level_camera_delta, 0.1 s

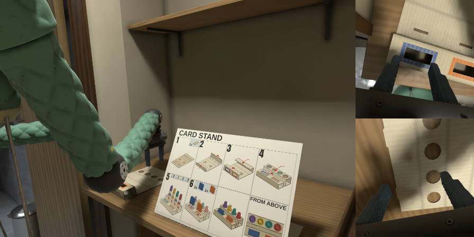R -131 405 1136, -2 100 -4, -63 -4 -78, 79. L -334 379 1004, 25 94 25, 74 -2 -67, 45. Base. Camera 464, -1 18 98, 100 6 0

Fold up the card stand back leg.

R499500504498511503500 L497501500503506500500 B500500500
